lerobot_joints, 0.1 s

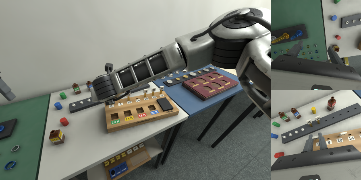R joints 106 -1 -115 96 -125 62 100, 498 101 913, 68 18 -71, 25 -97 0, 19. L joints 133 75 -122 95 -79 99 17, 402 438 1002, 0 0 -100, 0 -100 0, 85. Torso joints 355. Base. Camera 126 -3 1240, 78 -3 -63, -4 -100 0
{"right_j1.pos": 106.1, "right_j2.pos": -1.4, "right_j3.pos": -115.0, "right_j4.pos": 95.9, "right_j5.pos": -125.4, "right_j6.pos": 62.2, "right_j7.pos": 99.7, "right_grip.pos": 17, "left_j1.pos": 132.7, "left_j2.pos": 75.2, "left_j3.pos": -122.0, "left_j4.pos": 94.9, "left_j5.pos": -79.1, "left_j6.pos": 98.6, "left_j7.pos": 17.5, "left_grip.pos": 77, "t1.pos": 355.3, "forward.pos": 0.0, "left.pos": 0.0, "turn_left.pos": 0.0}

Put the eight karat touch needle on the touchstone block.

{"right_j1.pos": 106.1, "right_j2.pos": -1.9, "right_j3.pos": -116.2, "right_j4.pos": 95.7, "right_j5.pos": -125.9, "right_j6.pos": 61.4, "right_j7.pos": 100.7, "right_grip.pos": 14, "left_j1.pos": 132.6, "left_j2.pos": 75.2, "left_j3.pos": -122.0, "left_j4.pos": 94.9, "left_j5.pos": -79.1, "left_j6.pos": 98.4, "left_j7.pos": 17.5, "left_grip.pos": 77, "t1.pos": 356.3, "forward.pos": -0.2, "left.pos": 0.0, "turn_left.pos": 0.0}
